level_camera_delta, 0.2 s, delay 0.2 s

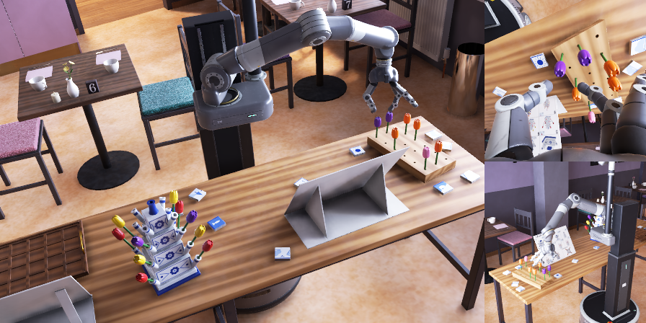R 467 1103 1753, -2 97 -22, 100 1 -3, 46, tips 0 -36 175, 30 123 158, 0 34 178, -30 124 157. Base. Camera 1296, -6 60 80, 99 10 0

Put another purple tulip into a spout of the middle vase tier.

R541524533500500499501t500500500i500502498m500499500r500499500 B500500500
